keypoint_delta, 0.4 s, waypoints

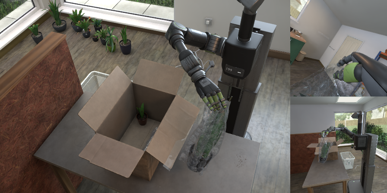R 239 892 773, 36 82 -45, 21 -54 -82, 8, tips 19 48 112, 25 86 113, 5 59 117, -11 63 112, -30 98 91. Camera 1416, -5 73 68, 100 7 0

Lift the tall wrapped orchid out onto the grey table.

R496564493512498510507509522t500516493i500501500m501488495r500500500l500500500
